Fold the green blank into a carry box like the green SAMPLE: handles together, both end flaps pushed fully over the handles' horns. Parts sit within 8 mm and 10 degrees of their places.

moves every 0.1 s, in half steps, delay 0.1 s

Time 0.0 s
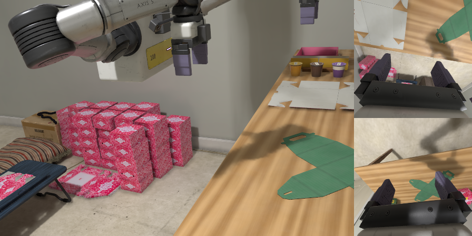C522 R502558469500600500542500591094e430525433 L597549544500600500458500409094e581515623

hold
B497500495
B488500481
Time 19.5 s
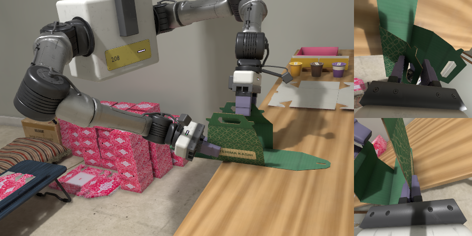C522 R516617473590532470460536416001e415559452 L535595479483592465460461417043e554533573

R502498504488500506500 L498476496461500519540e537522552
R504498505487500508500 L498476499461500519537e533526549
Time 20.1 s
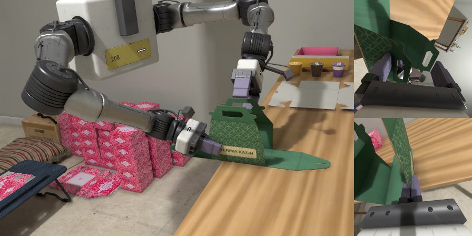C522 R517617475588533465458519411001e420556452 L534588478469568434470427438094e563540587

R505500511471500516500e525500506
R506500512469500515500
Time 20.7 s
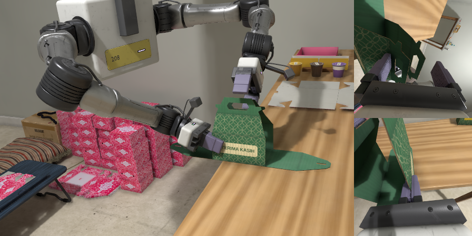C522 R518617478583534455457488411001e428555454 L534587478467566432472424441094e564542588

L496518495535500483500
L500522500537500483500
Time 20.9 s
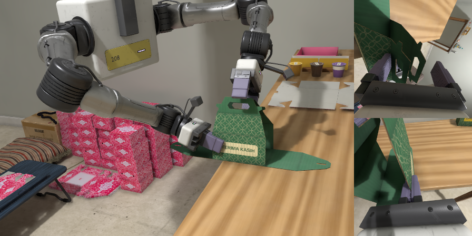C522 R518617478583534455457488411001e428556454 L534588477470572438469431435093e562539585

L502522504537500483460
L501518506536500482460e464470451
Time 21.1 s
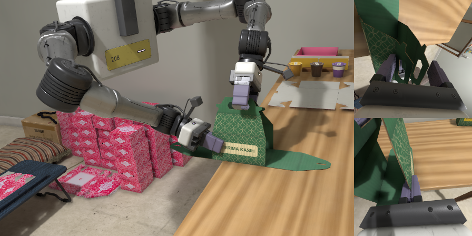C522 R518617478583534455457488411001e428556454 L534591477476584451464445425071e559536580

L504518508536500482460e463472456
L506516509536500482460
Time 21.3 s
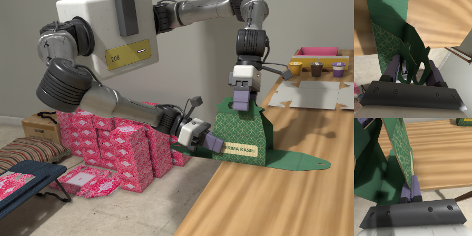C522 R518617478583534455457488411001e428556454 L534593478480589459461454420057e556533575

L506514512537500483500
L506512512537500483500
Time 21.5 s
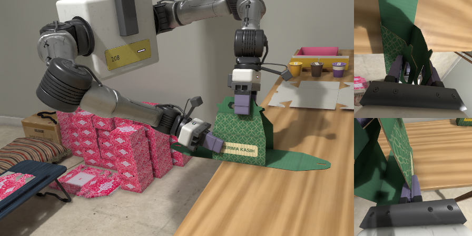C522 R518617478583534455457488411001e428556454 L535595479487596474458471414042e552531571

L505510514536500482500
L505508514535500483490
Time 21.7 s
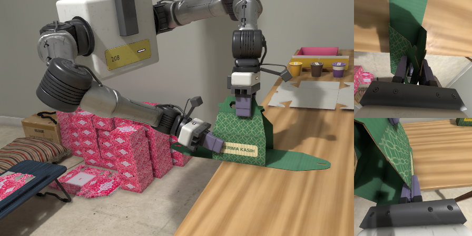C522 R518617478583534455457488411001e428556454 L535596480493599487457486411025e548530566

R500502500500500500500 L505504511523500489490
hold
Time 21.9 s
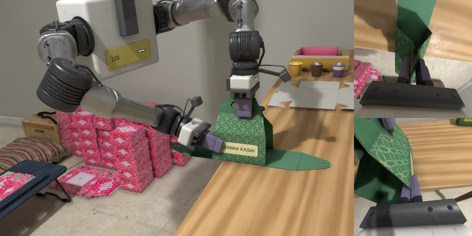C522 R518617478583534455457488411001e428556454 L536596481499600499456498410018e543530562

R500500500
L502502501
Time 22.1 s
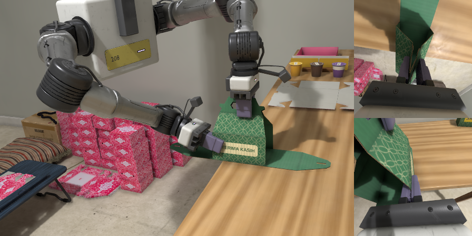C522 R518617478583533455457488411001e428556454 L536596481500600500456500410020e542530561

R498500499 L500502500500500500496
L500502500
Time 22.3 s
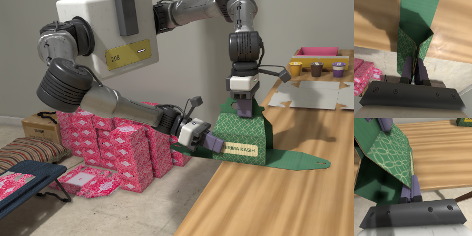C522 R518617478583534455457487411001e428556454 L536596482500600500457500410011e542530561

R498500496507500498500 L500506500
R496500495514500495500 L502512501
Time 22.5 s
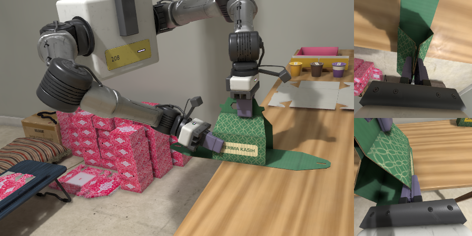C522 R518617478583534456457488410001e428556454 L536596482500600500457500410011e542530561

R495500494518500493500 L502516501
R495500494518502493500 L499520502
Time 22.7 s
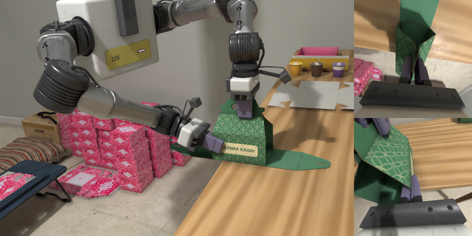C522 R518617477584534458457494410001e426556454 L536597482500600500457500410013e542530561

R496500495515502493500 L499518502
R498500496511500495510 L499518502
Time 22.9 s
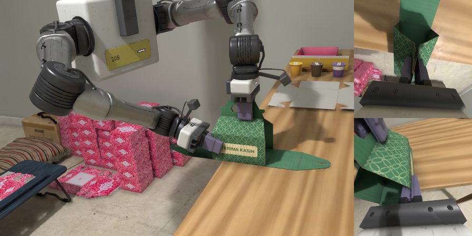C522 R518617477585534460457500410001e424557453 L536599482500600500457500410013e542531561

R497500498507500498509
R498500499
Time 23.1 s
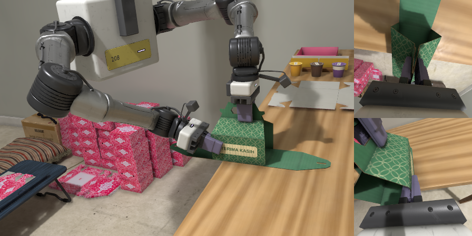C522 R518617476586534461457504410001e423558453 L536600482500600500457500410013e542532560

hold
L500504500500500500488
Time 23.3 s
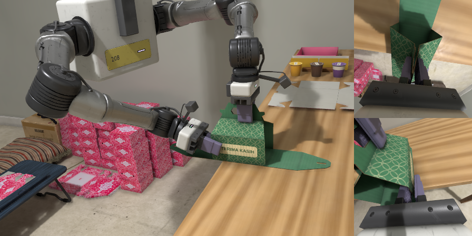C522 R517617476586534461457505410011e422558453 L536600482500600500457500410013e542532560

hold
hold
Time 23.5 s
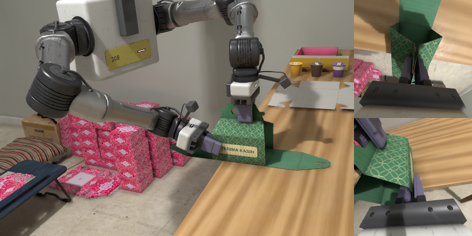C522 R518617476586534461457505410009e422558453 L536600482500600500457500410013e542532560

hold
hold
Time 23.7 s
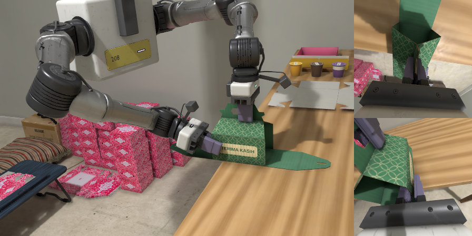C522 R517617476586534461457505410009e422558453 L536600482500600500457500410005e542532560

hold
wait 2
R483494510499500502500
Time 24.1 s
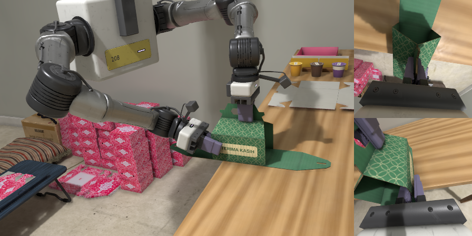C522 R518617476586534461457505410009e422558453 L536600482500600500457500410003e542532560

R463488520496500502500
R440488528492500501500e473492493
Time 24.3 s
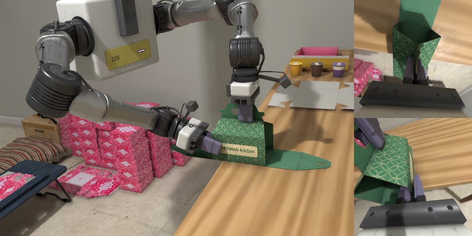C522 R517617476586534461457505410009e421558453 L536600482500600500457500410003e542532560

R426494533491500499500 Le497496498
R419508533493500492500e442538497
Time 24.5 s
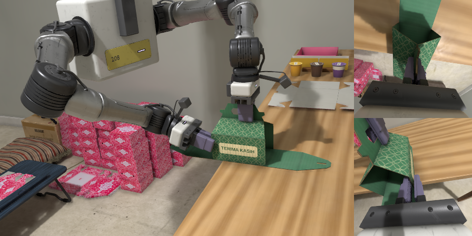C522 R511615480585534460457502410009e419557452 L536600482500600500457500410003e542532560

R417522529494500488500e428564504
R417534526492500487500e427568508
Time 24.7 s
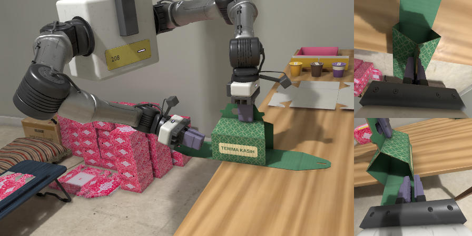C522 R503615483586531459457500410009e413560452 L536600481500600500457500410003e542532560

R422538525492500484500e428568514
R436552520492500484500e446572523
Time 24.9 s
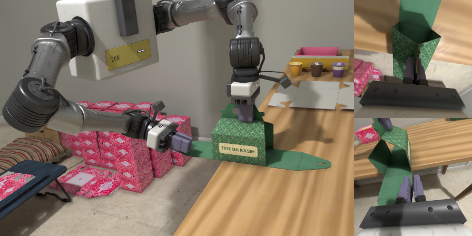C522 R496617485587527458457500410009e406567452 L536600482500600500457500410003e542532560

R453566517491500481500e471568523
R465576517490500480500e494566525
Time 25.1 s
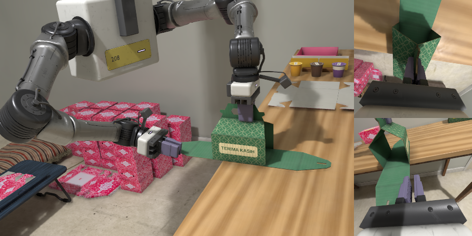C522 R487623488588519458457500410009e399574454 L536600482500600500457500410003e542532560

R475576524490500480500e496576532
R490562540492500484500e502578538
